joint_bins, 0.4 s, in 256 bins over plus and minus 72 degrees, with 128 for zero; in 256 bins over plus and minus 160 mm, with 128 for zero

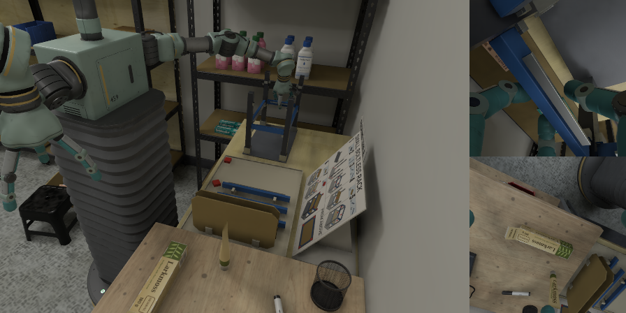R joints 138 82 -105 118 -134 155 64, 308 -438 418, 0 0 -100, 0 100 0, 142, tips 0 -82 147, 71 41 147, -71 41 147. L joints 89 60 -116 44 -110 81 -122, 486 694 147, -3 27 -96, 6 -96 -27, 33, tips 0 26 146, 19 -13 146, -19 -13 145. Torso joints 500. Base. Camera 797 -715 781, -31 77 -57, 92 39 3

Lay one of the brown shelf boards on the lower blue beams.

128 128 128 128 128 128 128 255 128 128 128 128 128 128 128 128 128 133 130 126 133 125 131 129 81 128 128 127 127 129 128 129 129 128 128 128 128 128
